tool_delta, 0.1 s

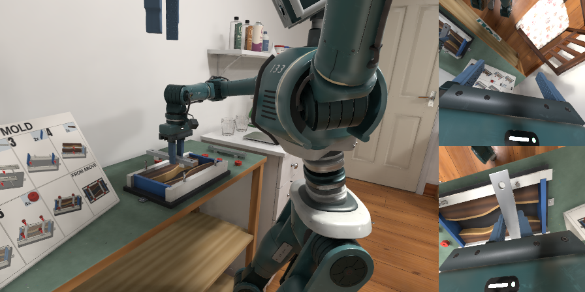R -128 310 875, 0 100 -1, -54 -1 -84, 26. L -88 -46 474, 0 100 0, -4 0 -100, 110. Base. Camera 1262, 1 28 96, 100 -4 0

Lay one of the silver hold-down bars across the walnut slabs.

R499502501500500500475 L500500500 B500500500
